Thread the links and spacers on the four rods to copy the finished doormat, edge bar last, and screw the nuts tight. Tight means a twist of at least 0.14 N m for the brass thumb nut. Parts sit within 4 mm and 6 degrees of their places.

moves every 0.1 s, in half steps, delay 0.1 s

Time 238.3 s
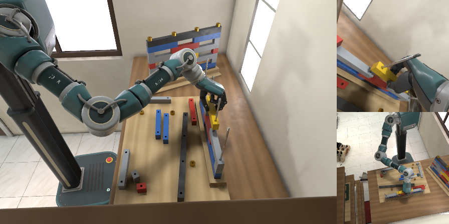C544 R533642402506597476600494501017t516529624i524561625m507562625r490543556l478542551e445604356

R499516502t500504499i500498499m500498499
Rt500499500i500501500m500501500
Rt500499500i500501500m500501500
R496500503t500499500i500502500m500502500
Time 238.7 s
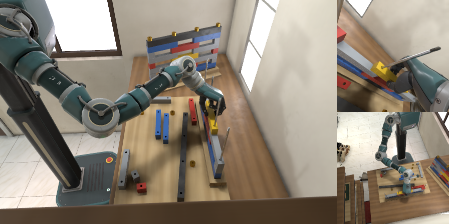C544 R533645402507597476600493501020t515527624i524562626m507563625r490543556l478542551e444605356

Rt500498500i500503500m500503500
Rt500495500i500507500m500506500r500499501l500499501
Rt500495500i500507500m500506500r500498504l500498504
Rt500498500r500499503l500499503
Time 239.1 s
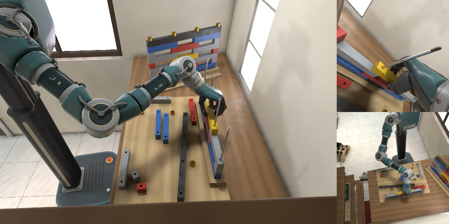C544 R533645402507597476600494501031t515523624i524569625m507569625r490542558l478540553e444605356

Rr500499506l501498503
R497494501503500499500m500501501r500499505l501498503
R497488501508500502500r500499505
R498476499516498504500r500500502
